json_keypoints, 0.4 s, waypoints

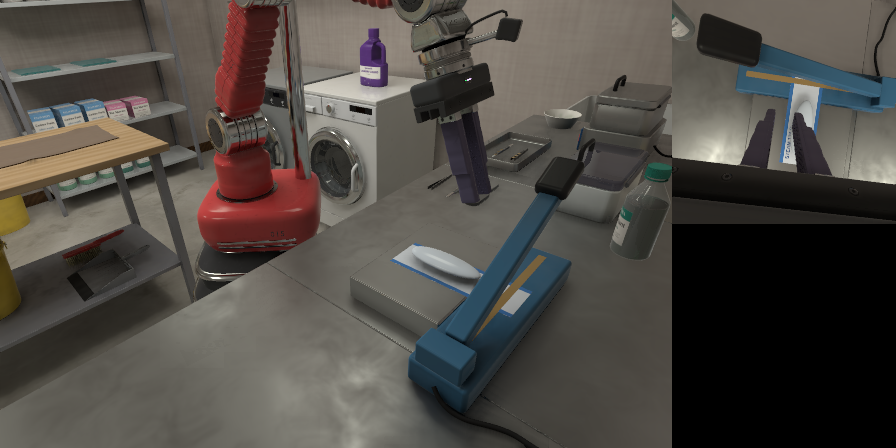R 560 464 165, 23 25 -94, 71 -70 -1, 25. Camera 1096 270 427, -87 -2 -50, 1 100 -5
{"arm": {"points": [532.4, 434.5, 277.4, 544.4, 480.1, 164.8, 576.4, 448.6, 164.4]}}

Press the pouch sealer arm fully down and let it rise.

{"arm": {"points": [530.7, 499.9, 336.5, 556.5, 541.9, 226.6, 570.8, 527.8, 226.4]}}
